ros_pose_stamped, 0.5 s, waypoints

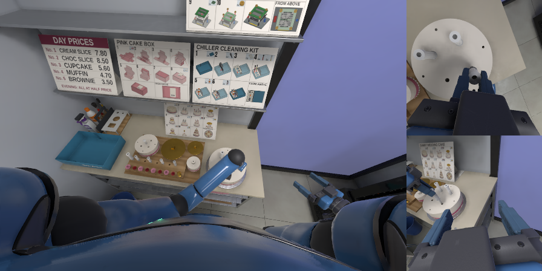R 332 -465 291, 81 42 -41, 46 -89 0, 94. L 435 -172 187, 26 -22 -94, -64 -77 0, 22. Base. Camera 103 4 940, 58 4 -82, 7 -100 0
right_pose: {position: {x: 0.3319, y: -0.4649, z: 0.2909}, orientation: {x: -0.814, y: -0.198, z: -0.530, w: 0.126}}
right_gripper: {position: 0.0940}
left_pose: {position: {x: 0.4350, y: -0.1724, z: 0.1865}, orientation: {x: 0.926, y: -0.336, z: 0.162, w: 0.060}}
left_gripper: {position: 0.0224}
base: {forward: 0.0000, left: 0.0000, turn_left: 0.000}

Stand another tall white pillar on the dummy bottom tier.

right_pose: {position: {x: 0.3317, y: -0.4642, z: 0.2913}, orientation: {x: -0.814, y: -0.199, z: -0.531, w: 0.126}}
left_pose: {position: {x: 0.4360, y: -0.1721, z: 0.1818}, orientation: {x: 0.926, y: -0.336, z: 0.162, w: 0.060}}
left_gripper: {position: 0.0000}
base: {forward: 0.0002, left: 0.0001, turn_left: 0.000}
